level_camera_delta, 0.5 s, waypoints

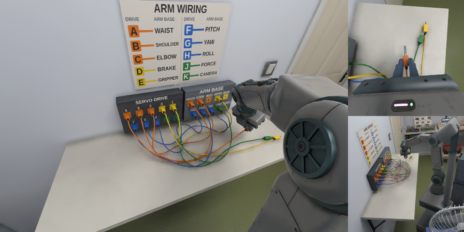R 331 394 466, 42 87 25, 51 0 -86, 15. Base. Head 6 36. Camera 464, 0 58 81, 100 0 0

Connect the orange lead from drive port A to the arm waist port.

R451420522499433501485 B500500500
